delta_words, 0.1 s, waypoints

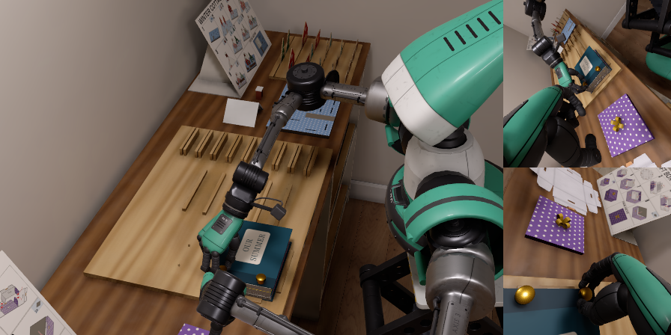R -60 1048 1027, 1 100 2, -70 2 -71, 14, tips 14 32 124, 24 61 125, 6 63 125, -10 43 56, -22 42 51. L -53 904 756, -28 96 9, -28 0 -96, 18, tips 17 -23 107, 17 -70 108, 6 -44 74, -10 -40 66, -21 -39 59. Base. Camera 1923, 0 60 80, 100 0 0

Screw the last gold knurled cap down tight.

R up 2 near 3 cw 46 tipleft 1 close 14t502511497i499495499m500493497r500500500l500500500 L left 1 down 1 close 1t500500500i501500500m500500500r500500499l500500499 B500500500
